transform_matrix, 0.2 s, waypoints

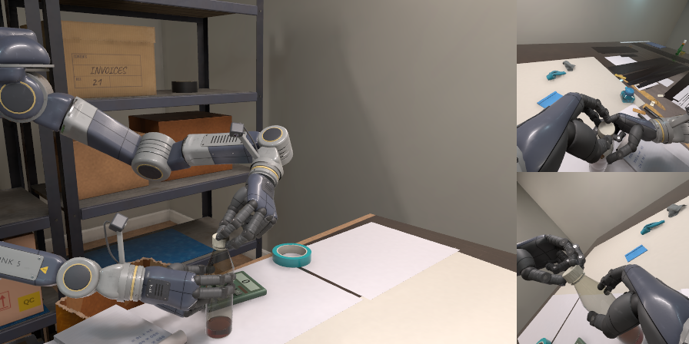R 497 391 120, -5 97 -25, 100 6 2, 40, tips 21 22 124, 25 78 125, 7 77 125, -10 42 56, -22 41 51. L 502 403 201, -24 -66 -71, -94 35 0, 18, tips 14 -32 122, 28 -63 123, 5 -68 124, -10 -40 62, -21 -39 56. Camera 1083 -56 499, -71 67 -24, 68 73 0
right matrix: -0.039 0.998 -0.052 0.497 0.245 0.060 0.968 0.391 0.969 0.024 -0.247 0.120; gripper: 0.040; thumb: 0.021 0.022 0.124; index: 0.025 0.078 0.125; middle: 0.007 0.077 0.125; ring: -0.010 0.042 0.056; little: -0.022 0.041 0.051
left matrix: -0.246 -0.938 -0.243 0.502 -0.666 0.346 -0.661 0.403 0.705 -0.001 -0.709 0.201; gripper: 0.018; thumb: 0.014 -0.032 0.122; index: 0.028 -0.063 0.123; middle: 0.005 -0.068 0.124; ring: -0.010 -0.040 0.062; little: -0.021 -0.039 0.056

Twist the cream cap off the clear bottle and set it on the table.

right matrix: -0.018 0.998 -0.060 0.492 0.275 0.063 0.959 0.390 0.961 0.001 -0.275 0.100; gripper: 0.025; thumb: 0.022 0.073 0.097; index: 0.021 0.047 0.116; middle: 0.005 0.049 0.114; ring: -0.010 0.042 0.057; little: -0.021 0.040 0.052
left matrix: -0.239 -0.941 -0.238 0.502 -0.667 0.338 -0.664 0.404 0.706 0.000 -0.709 0.199; gripper: 0.003; thumb: 0.024 -0.083 0.087; index: 0.019 -0.037 0.111; middle: 0.005 -0.037 0.107; ring: -0.010 -0.040 0.059; little: -0.020 -0.039 0.054
